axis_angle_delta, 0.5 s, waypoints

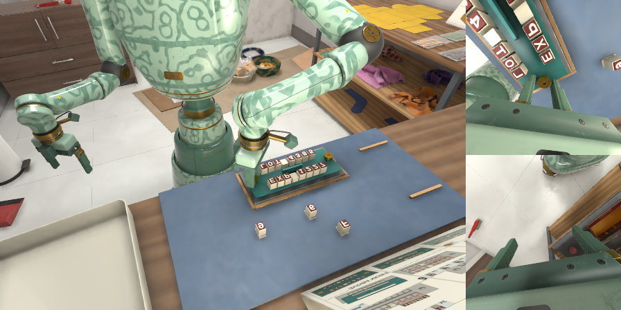R 365 -303 2, 0 0 -100, 0 100 0, 110. L 359 270 54, 0 -1 -100, 98 -19 0, 31. Base. Camera 829 348 585, -70 -19 -69, -22 97 -5

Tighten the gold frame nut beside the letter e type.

right position: 0.0 0.0 0.0; rotation: -1.00 0.03 0.03 0.1
left position: 0.0 0.0 0.0; rotation: 0.01 0.01 1.00 20.1; gripper: 1.6
base: 0.0 0.0 0.0
